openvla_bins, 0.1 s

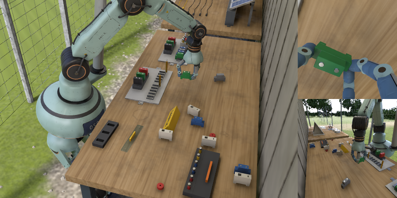R 212 -113 1597, 0 79 61, 96 16 -21, 35, tips 0 -60 146, 6 6 144, -6 6 145. Base. Camera 935, 0 -80 -60

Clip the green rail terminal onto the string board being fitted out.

110 133 118 128 129 130 36 128 128 128 128 128 128 128 128 128 128 128 128
